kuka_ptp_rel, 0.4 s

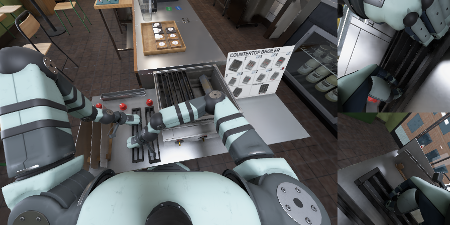R joints 79 -3 75 106 40 21 -95, 264 175 761, 9 2 -100, -17 99 0, 3, tips 12 27 104, 13 49 105, 5 36 62, -8 34 55. L joints 120 19 -12 121 -40 4 -109, 396 193 761, 21 3 -98, -17 99 0, 3, tips 12 -26 104, 14 -47 105, 5 -36 62, -8 -34 55. Torso joints 671. Base. Head 0 60. Camera 119 2 1387, 50 0 -87, 0 -100 0

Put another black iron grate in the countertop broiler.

R: PTP_REL {A1 0.05, A2 0.10, A3 0.06, A4 -0.07, A5 -0.15, A6 -0.11, A7 -0.10}
R: GRIP(1.1)
R: SET_thumb({thumb_x -0.2, thumb_y 2.8, thumb_z 0.6})
R: SET_index({index_x -0.3, index_y -3.1, index_z 0.1})
L: PTP_REL {A1 0.03, A2 -0.16, A3 -0.03, A4 -0.04, A5 0.21, A6 0.11, A7 0.13}
L: GRIP(3.3)
L: SET_index({index_x 0.3, index_y 3.1, index_z -0.3})
